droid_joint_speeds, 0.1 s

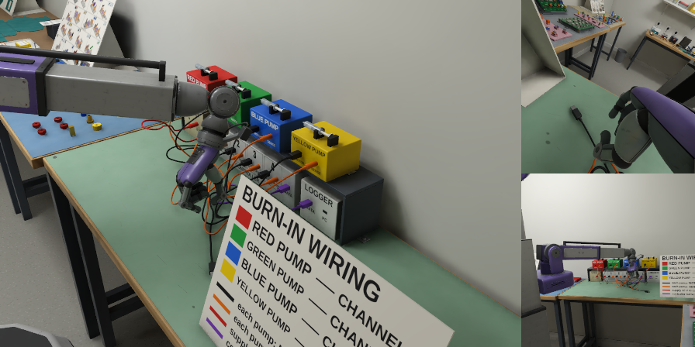R joints 5 81 229 -28 -103 153, 692 -167 900, 18 -20 -96, -89 -44 -8, 10, tips 17 27 104, 18 68 105, 7 36 87, -8 31 78, -18 32 70. Torso joints 704. Base. Camera 647 -1085 1530, 15 85 -51, 98 -18 -1

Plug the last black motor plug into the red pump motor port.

[0.22, -0.09, 0.107, 0.21, -0.20, 0.44, 0.90, 0.000, 0.000, 0.000, 0.000, 0.000, 0.000, 0.000, 0.000, 0.000, 0.000, 0.000, 0.000, 0.000, 0.000, 0.000, 0.000, 0.000, 0.000, 0.00]
